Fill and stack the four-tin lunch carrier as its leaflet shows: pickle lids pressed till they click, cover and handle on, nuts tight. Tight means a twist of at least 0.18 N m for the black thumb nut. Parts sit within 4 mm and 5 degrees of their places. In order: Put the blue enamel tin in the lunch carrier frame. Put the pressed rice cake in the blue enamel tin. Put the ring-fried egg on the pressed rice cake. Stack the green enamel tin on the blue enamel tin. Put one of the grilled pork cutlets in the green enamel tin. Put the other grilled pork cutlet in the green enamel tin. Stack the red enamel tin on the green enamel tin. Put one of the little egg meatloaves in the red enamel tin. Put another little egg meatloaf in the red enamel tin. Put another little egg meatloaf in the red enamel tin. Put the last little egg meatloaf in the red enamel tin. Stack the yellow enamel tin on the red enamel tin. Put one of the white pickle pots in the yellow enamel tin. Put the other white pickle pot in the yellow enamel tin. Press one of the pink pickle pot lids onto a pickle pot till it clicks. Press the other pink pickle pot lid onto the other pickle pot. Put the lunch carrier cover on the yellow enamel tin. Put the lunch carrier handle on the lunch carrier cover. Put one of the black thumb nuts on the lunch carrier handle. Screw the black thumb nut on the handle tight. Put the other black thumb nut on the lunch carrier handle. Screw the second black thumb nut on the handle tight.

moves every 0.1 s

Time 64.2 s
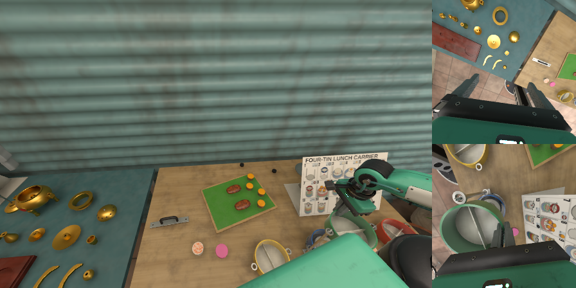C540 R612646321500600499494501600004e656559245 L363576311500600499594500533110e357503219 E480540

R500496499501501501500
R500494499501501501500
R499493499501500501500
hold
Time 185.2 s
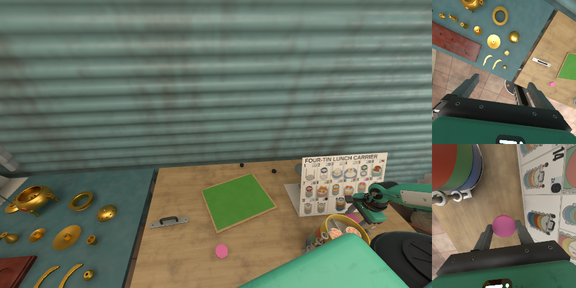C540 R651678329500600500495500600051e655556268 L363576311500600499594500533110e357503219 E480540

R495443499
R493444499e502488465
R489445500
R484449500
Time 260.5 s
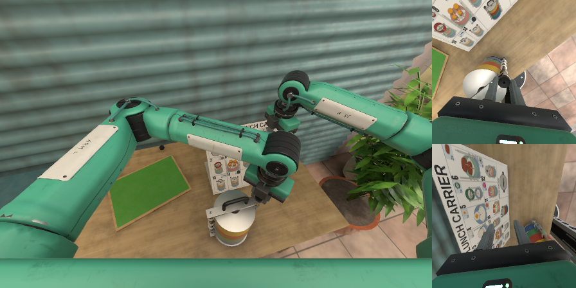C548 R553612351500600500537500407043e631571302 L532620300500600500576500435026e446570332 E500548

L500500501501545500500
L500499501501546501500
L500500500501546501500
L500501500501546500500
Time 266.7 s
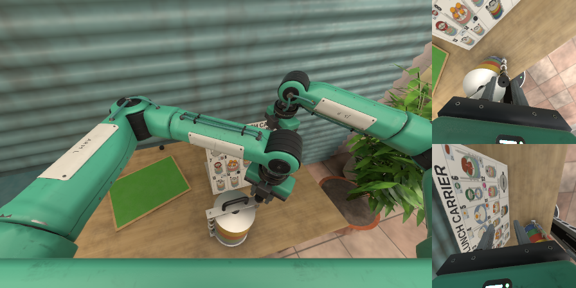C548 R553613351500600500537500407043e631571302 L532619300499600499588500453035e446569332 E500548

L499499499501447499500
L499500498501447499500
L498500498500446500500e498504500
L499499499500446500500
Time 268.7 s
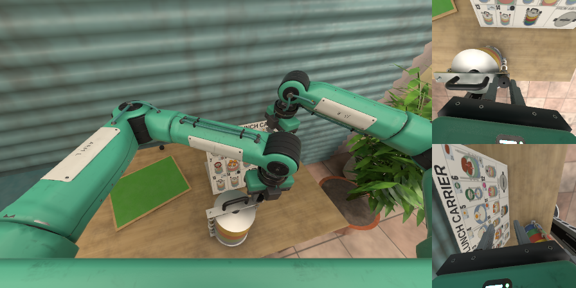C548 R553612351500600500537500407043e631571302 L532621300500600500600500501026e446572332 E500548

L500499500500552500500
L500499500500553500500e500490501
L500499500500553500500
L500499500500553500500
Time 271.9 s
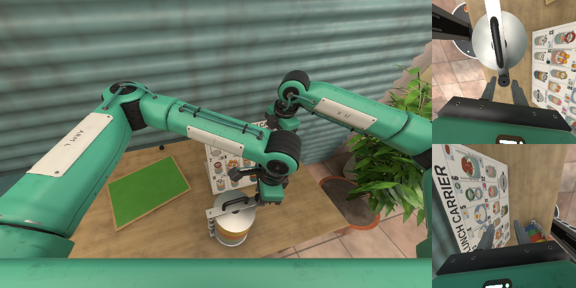C548 R553612351500600500537500407043e631571302 L532619300500600499501501600035e446559333 E500548

L499497499500467500500
L499499498500454500500
L499499498500448500500e500502500
L499499499500446500500
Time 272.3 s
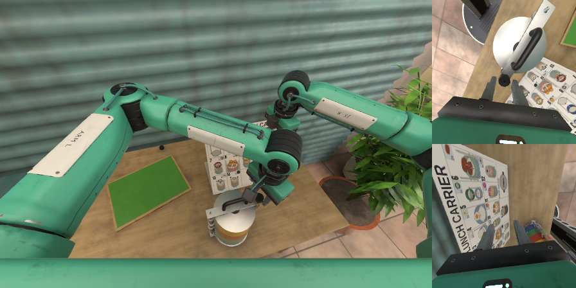C548 R553612351500600500537500407043e631571302 L532619300500600500436500577035e446560333 E500548

L499499499500446500500
L499500499500446499500e498501500
L499500499501447499500
L499499499500447500500
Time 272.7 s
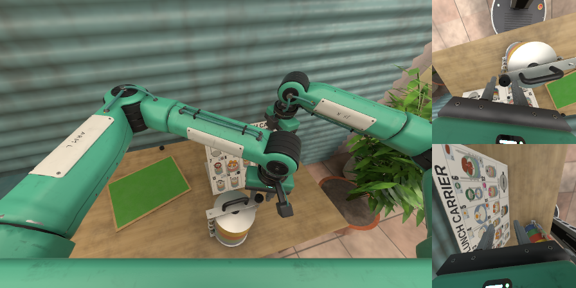C548 R553613351500600500537500407043e631571302 L532620300500600500400500505035e446561333 E500548

L499499498499447500500
L499499499500446500500
L499499499500446500500e500501500
L499499499500447500500
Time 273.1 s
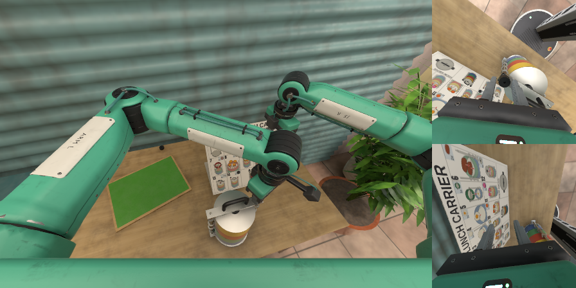C548 R553613351500600500537500407043e631571302 L532619300500600500429500430035e446562333 E500548

L498499499500447500500
L499499499500447500500
L499499499500446500500
L499499498500446499500
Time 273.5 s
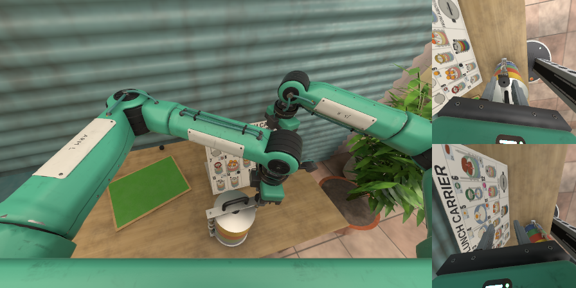C548 R553613351500600500537500407043e631571302 L532619300500600500503500400035e446564333 E500548

L499500499500446499500e498504500
L499500499500447500500
L499499499500447500500
L499499499500447500500
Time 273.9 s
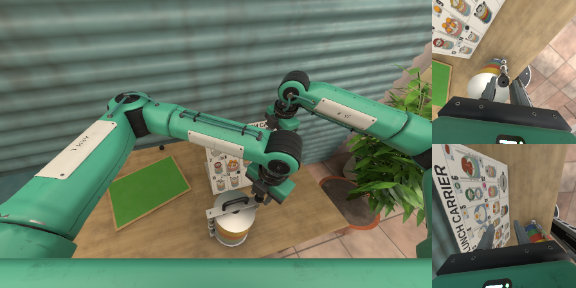C548 R553612351500600500537500407043e631571302 L532619300500600500576500435035e446566332 E500548

L499499499500447499500e498504500
L499499499500447499500
L499499499500446500500
L499499498500446500500
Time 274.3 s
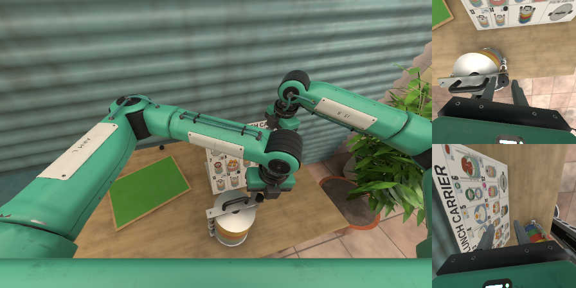C548 R553612351500600500537500407043e631571302 L532619300500600500599500511035e446568332 E500548

L499499498500446499500e497505500
L499500499500449499500
L499503499500461500500
L499504499500476500500
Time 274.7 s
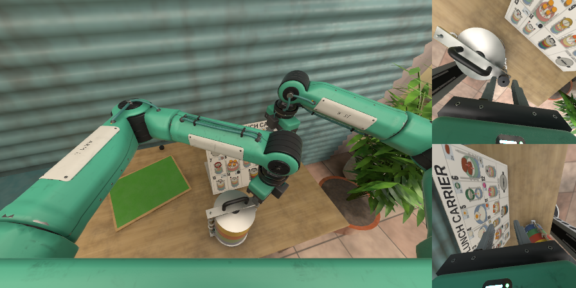C548 R553612351500600500537500407043e631571302 L532620300500600500572500570035e446570332 E500548

L499503499500489500500
hold
hold
L499499499500500499479
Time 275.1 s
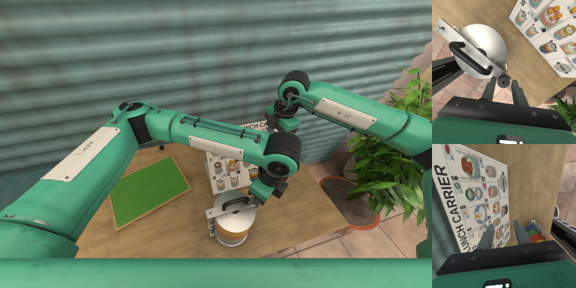C548 R553612351500600500537500407043e631571302 L532621300500600500567500574031e446571332 E500548

hold
hold
L499499500
L499499500501503500500
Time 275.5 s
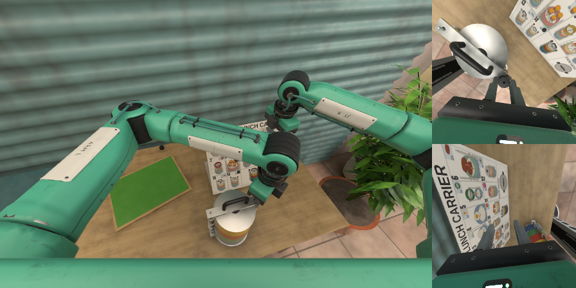C548 R553612351500600500537500407043e631571302 L532621300500600499568500574026e446572332 E500548

L499499500501522500500
L499499500500543500500
L499499500500552500500
L500499500501552500500e500491501
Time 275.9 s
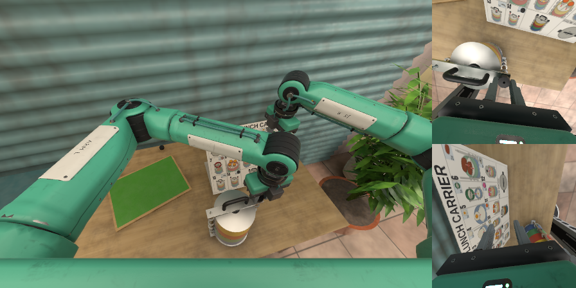C548 R553612351500600500537500407043e631571302 L532621300500600499598500520026e446570332 E500548

L500499500501553500500
L500499500501553500500
L500499500501553500500
L501499500501554500500
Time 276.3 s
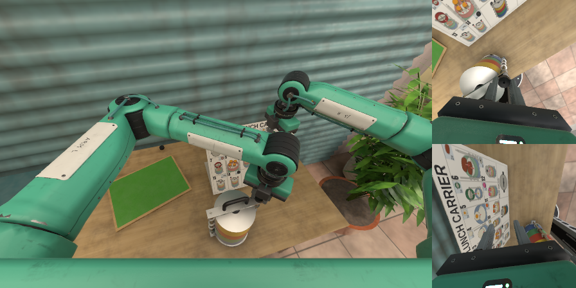C548 R553613351500600500537500407043e631571302 L532621300500600499582499443026e446567332 E500548

L501499500501553500500
L501499500501553500500
L501499500501553500500e499493501
L501499500501553500500
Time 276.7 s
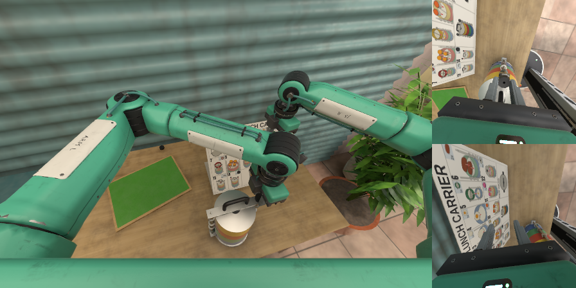C548 R553612351500600500537500407043e631571302 L532621300500600499516499401026e446565333 E500548

L501499499501553499500
L502499499501554499500
L502499499501554499500
L501499499500553499500
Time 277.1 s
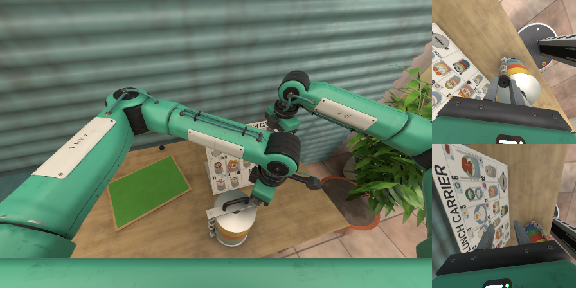C548 R553612351500600500537500407043e631571302 L532621300499600499440499420026e447563333 E500548

L501499498500553499500e500494500
L501499498500553499500
L501499498500554499500
L501499498500553500500
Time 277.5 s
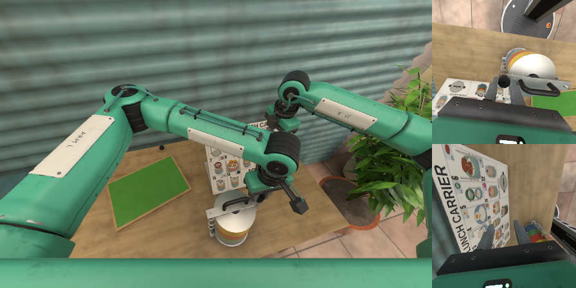C548 R553612351500600500537500407043e631571302 L532621300500600500401500488026e446561333 E500548

L500499498500553500500
L500499498500554500500
L500499498500552500500
L500499498500552500500
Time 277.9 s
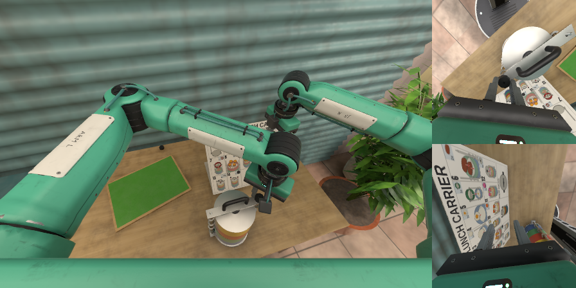C548 R553612351500600500537500407043e631571302 L532621300500600500423500564026e446560333 E500548

L499499498500554500500e500495500
L499499498500553500500
L499499498500553500500
L499499498500549500500
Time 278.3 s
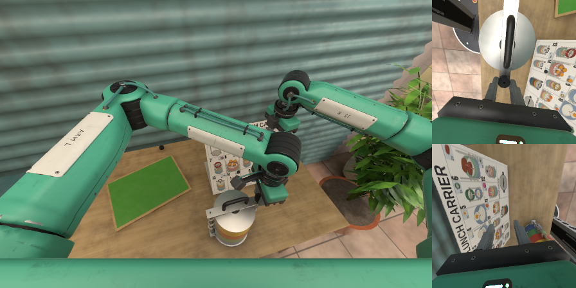C548 R553612351500600500537500407043e631571302 L532621300500600500492500600026e446559333 E500548

L499499499500530500500
hold
hold
L499499499500500500500
L499498499500500500510
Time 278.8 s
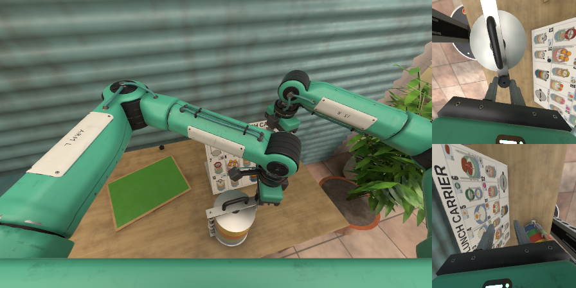C548 R553612351500600500537500407043e631571302 L532621300500600500510500600026e446559333 E500548

L498497499500500500509
L498496499500499500500
L499496499500492500500
L499496499500482500500
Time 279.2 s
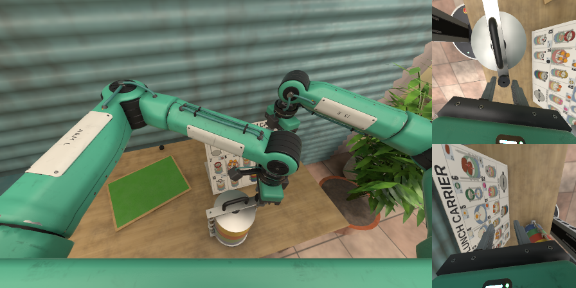C548 R553612351500600500537500407043e631571302 L532619300500600500504500600035e446558333 E500548

L499498498500467500500
L499499499500453500500e499498501
L499499499500447500500
L499499499500446499500
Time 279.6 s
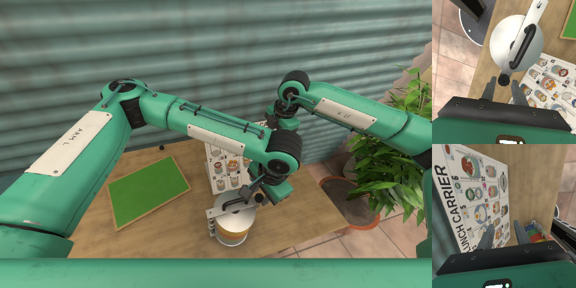C548 R553612351500600500537500407043e631571302 L532619300500600500444500583035e446558333 E500548

L499500498500446499500
L499499499500447500500
L499499499500447500500
L499499499500447500500e500500500
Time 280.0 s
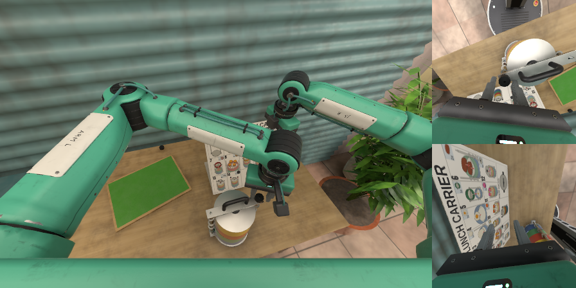C548 R553612351500600500537500407043e631571302 L532619300500600500401500515035e446560333 E500548

L499499499500446500500
L499499499500447500500
L499499499500447500500
L499499499500446500500
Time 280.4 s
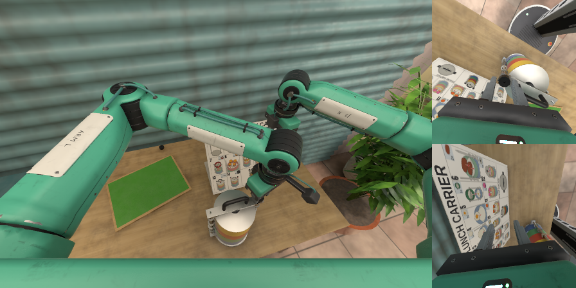C548 R553612351500600500537500407043e631571302 L532619300500600499422500437035e446560333 E500548

L499499499501446500500
L499500499501446500500
L499500498500446499500e498503500
L499499498500446499500
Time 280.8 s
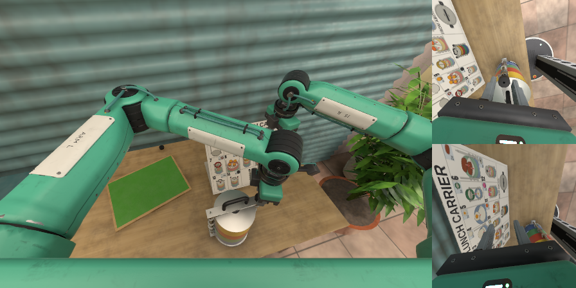C548 R553612351500600500537500407043e631571302 L532619300500600500494500400035e446562333 E500548

L498499499500447500500
L498500499500446500500
L499499499500446499500e499501500
L499499499500446499500
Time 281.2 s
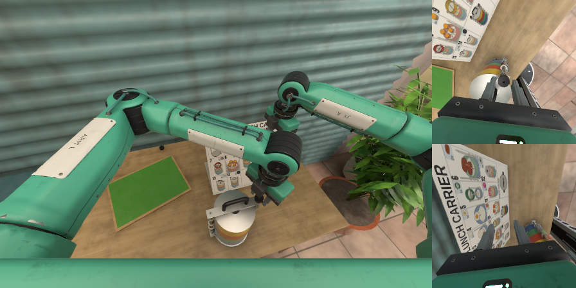C548 R553613351500600500537500407043e631571302 L532620300500600500569500428035e446563333 E500548

L499499499500447499500
L499499499500447499500
L499499499500447500500
L499499499500446500500
